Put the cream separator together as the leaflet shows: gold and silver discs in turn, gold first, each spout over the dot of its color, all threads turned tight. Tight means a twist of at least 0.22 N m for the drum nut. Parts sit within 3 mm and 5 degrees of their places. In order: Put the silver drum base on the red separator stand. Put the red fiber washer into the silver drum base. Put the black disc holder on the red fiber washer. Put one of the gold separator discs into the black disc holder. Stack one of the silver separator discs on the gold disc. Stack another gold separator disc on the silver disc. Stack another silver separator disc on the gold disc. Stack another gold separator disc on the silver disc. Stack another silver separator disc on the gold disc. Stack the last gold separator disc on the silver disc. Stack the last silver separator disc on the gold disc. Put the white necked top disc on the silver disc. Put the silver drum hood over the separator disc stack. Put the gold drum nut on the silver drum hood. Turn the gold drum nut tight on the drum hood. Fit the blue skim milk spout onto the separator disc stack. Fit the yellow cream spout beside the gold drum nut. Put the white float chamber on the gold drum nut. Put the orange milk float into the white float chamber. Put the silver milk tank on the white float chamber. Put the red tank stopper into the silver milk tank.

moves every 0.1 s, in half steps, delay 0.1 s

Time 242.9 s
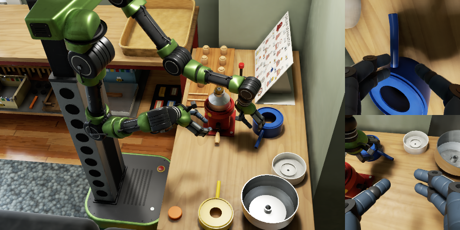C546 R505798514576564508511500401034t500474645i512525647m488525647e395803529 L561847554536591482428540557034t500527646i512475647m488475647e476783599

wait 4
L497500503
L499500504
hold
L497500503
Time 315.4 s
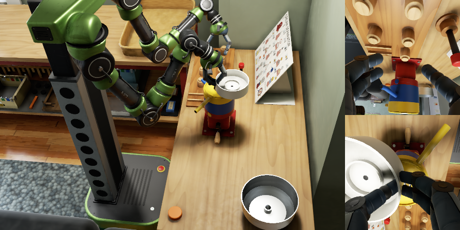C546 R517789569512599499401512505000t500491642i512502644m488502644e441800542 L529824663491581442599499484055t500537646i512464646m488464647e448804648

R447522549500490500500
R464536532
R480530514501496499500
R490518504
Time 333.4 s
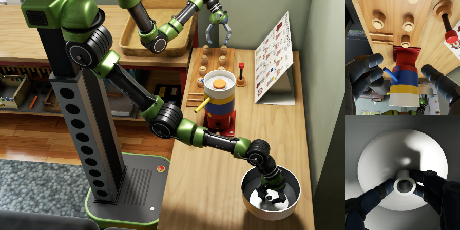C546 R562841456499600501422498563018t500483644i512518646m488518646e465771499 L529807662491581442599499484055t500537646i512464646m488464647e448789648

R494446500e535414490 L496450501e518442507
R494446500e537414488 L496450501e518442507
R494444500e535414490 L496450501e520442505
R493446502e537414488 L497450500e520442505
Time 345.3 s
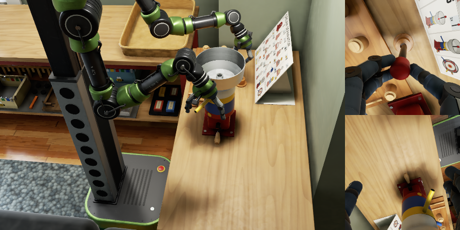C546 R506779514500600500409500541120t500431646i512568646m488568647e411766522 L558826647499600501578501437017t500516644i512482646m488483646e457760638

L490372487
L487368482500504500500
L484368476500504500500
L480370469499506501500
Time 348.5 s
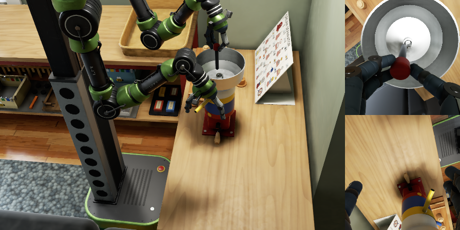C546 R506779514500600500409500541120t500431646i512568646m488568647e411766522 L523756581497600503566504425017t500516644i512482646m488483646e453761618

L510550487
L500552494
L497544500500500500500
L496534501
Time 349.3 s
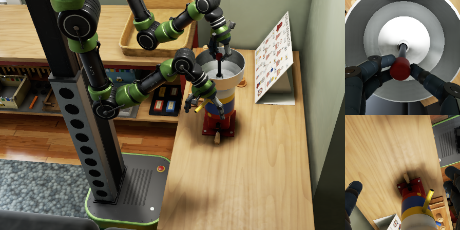C546 R505779514500600500409500541120t500431646i512568646m488568647e411766522 L525766578497600504566505425016t500516644i512482646m488483646e449762619

L497534503t500469482i500526488m500527487
Lt500468481i500528488m500529487
Li500528487m500529486
hold
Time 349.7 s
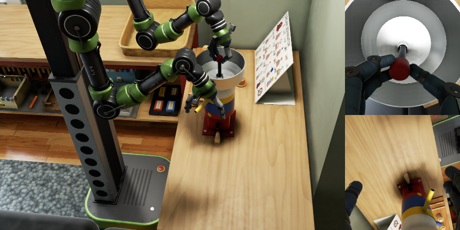C546 R506779514500600500409500541120t500431646i512568646m488568647e411766522 L525768578497600505566506425016t500515643i512481646m488483646e448762620

hold
L496512501
L496506501
L494500500
L496494499
hold
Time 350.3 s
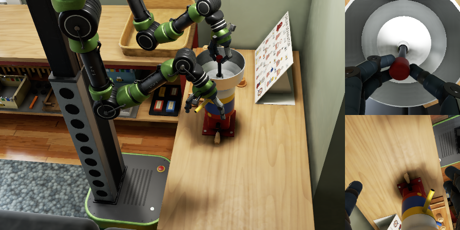C546 R506779514500600500409500541120t500431646i512568646m488568647e411766522 L525768578497600505566506425016t500515643i512481646m488483646e448762619

hold
hold
hold
hold
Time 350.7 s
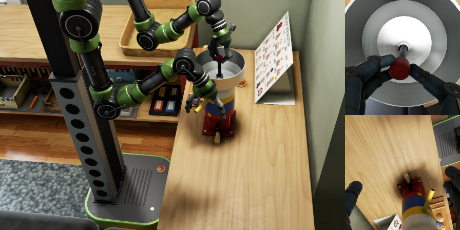C546 R506779514500600500409500541120t500431646i512568646m488568647e411766522 L525768578496600505565506425016t500515643i512481646m488483646e448762619

hold
L497500503
hold
hold
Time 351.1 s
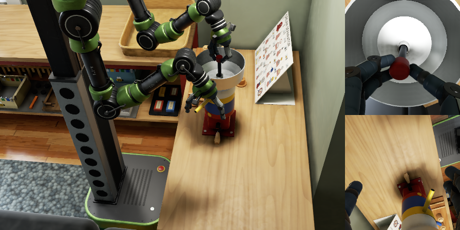C546 R506779514500600500409500541120t500431646i512568646m488568647e411766522 L525768578496600505565506425016t500515643i512481646m488483646e448762619

L496500501
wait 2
L497500500
hold
L497498500
L496498499503500500500
hold
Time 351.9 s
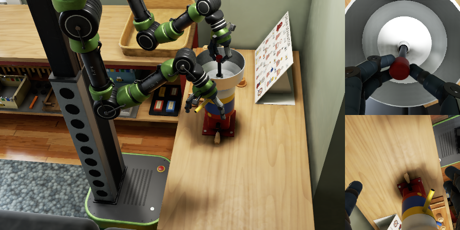C546 R506779514500600500409500541120t500431646i512568646m488568647e411766522 L525768578496600505566506425016t500515643i512481646m488483646e448762619

hold
L497502500
hold
hold
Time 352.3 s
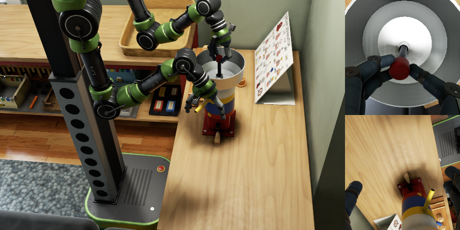C546 R506779514500600500409500541120t500431646i512568646m488568647e411766522 L525768578496600506566507425016t500515643i512481646m488483646e448762619

hold
Lt500473485i500524490m500524489
L496500501501502501500t500489496i500509497m500510497
Lt500501500i500499500m500499500
L496496501500500500500t500502500i500498500m500498500
L497478506499496499500t500502500i500497500m500497500
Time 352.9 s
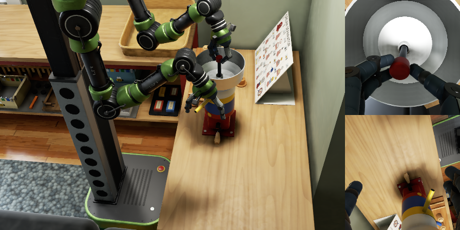C546 R506779514500600500409500541120t500431646i512568646m488568647e411766522 L525768578496600506565508424020t500517644i512480646m488481647e449762619

L497458520499492499500t500503500i500497500m500497500
L498454557499488499500t500512501i500489500m500489500
L500466598499484499500t500520501i500487500m500485500
L502490630499478499500t500515501i500489500
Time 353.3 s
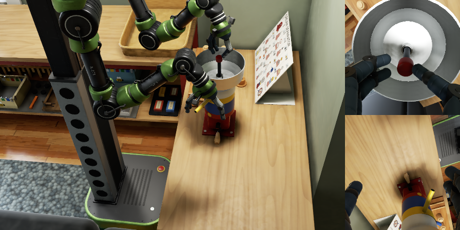C546 R506779514500600500409500541120t500431646i512568646m488568647e411766522 L525762584496600505569506428035t500526645i512473646m488474647e451761619

L504514646497474497500
L502532650497472497500
L501542648497472497500
L502550647497472497500
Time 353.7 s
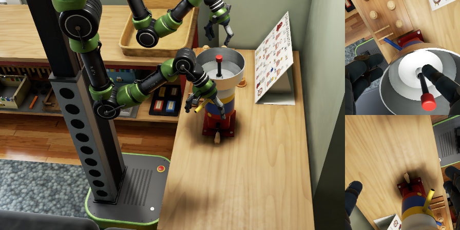C546 R506779514500600500409500541120t500431646i512568646m488568647e411766522 L526764608497600502579504439056t500537645i512465646m488464647e446763627

L502554644499474496500
L504556640499474496500
L502556633500476497500
L500550615500480497500
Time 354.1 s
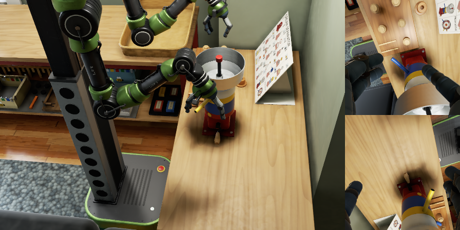C546 R506779514500600500409500541120t500431646i512568646m488568647e411766522 L527773632499600500588501452056t500537645i512465646m488464647e438765632

L499542591500486497500
L499526555501492499500
hold
hold
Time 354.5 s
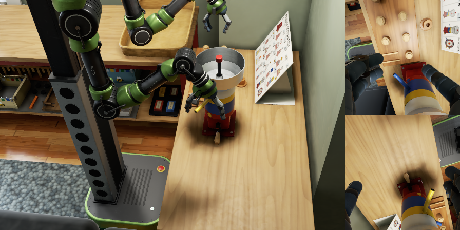C546 R506779514500600500409500541120t500431646i512568646m488568647e411766522 L527779647500600499591500459056t500537645i512465646m488464647e435765633

hold
hold
hold
hold
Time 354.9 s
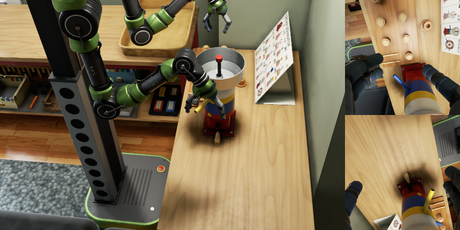C546 R506779514500600500409500541120t500431646i512568646m488568647e411766522 L527779647500600500591500459056t500537645i512465646m488464647e435765633

L496502501
hold
hold
hold
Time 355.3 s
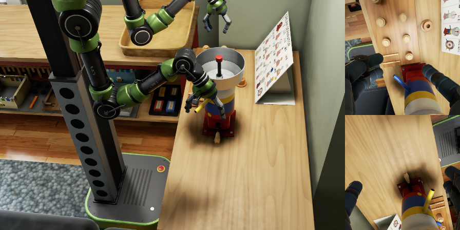C546 R506779514500600500409500541120t500431646i512568646m488568647e411766522 L527779647500600500591500459056t500537645i512465646m488464647e435765633

hold
hold
hold
hold
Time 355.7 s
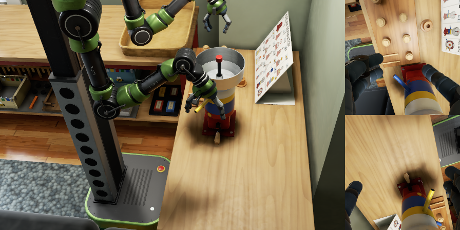C546 R506779514500600500409500541120t500431646i512568646m488568647e411766522 L527779647500600500591500459056t500537645i512465646m488464647e435765633

done
